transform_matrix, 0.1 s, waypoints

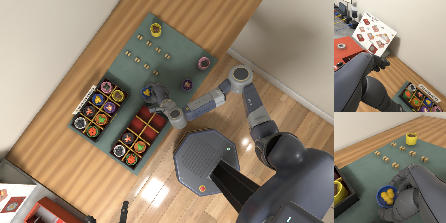R 596 -138 53, 55 31 -77, 50 -87 0, 33, tips 15 14 125, 15 79 126, 6 43 74, -10 40 66, -21 39 60. L 436 246 412, 66 -45 -60, -53 -84 4, 96, tips 15 12 123, 21 -106 124, 4 -106 125, -13 -107 122, -28 -104 102. Camera 450 -70 1060, 2 -5 -100, -82 -57 1
right matrix: 0.669 0.495 0.554 0.596 0.383 -0.869 0.314 -0.138 0.637 0.002 -0.771 0.053; gripper: 0.033; thumb: 0.015 0.014 0.125; index: 0.015 0.079 0.126; middle: 0.006 0.043 0.074; ring: -0.010 0.040 0.066; little: -0.021 0.039 0.060
left matrix: 0.524 -0.534 0.663 0.436 -0.292 -0.844 -0.449 0.246 0.800 0.041 -0.599 0.412; gripper: 0.096; thumb: 0.015 0.012 0.123; index: 0.021 -0.106 0.124; middle: 0.004 -0.106 0.125; ring: -0.013 -0.107 0.122; little: -0.028 -0.104 0.102

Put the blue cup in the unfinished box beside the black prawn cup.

right matrix: 0.666 0.503 0.552 0.596 0.388 -0.864 0.319 -0.138 0.637 0.002 -0.771 0.054; gripper: 0.016; thumb: 0.015 0.021 0.124; index: 0.015 0.071 0.125; middle: 0.006 0.043 0.072; ring: -0.010 0.040 0.064; little: -0.021 0.040 0.058
left matrix: 0.524 -0.535 0.663 0.436 -0.292 -0.844 -0.450 0.245 0.800 0.042 -0.599 0.412
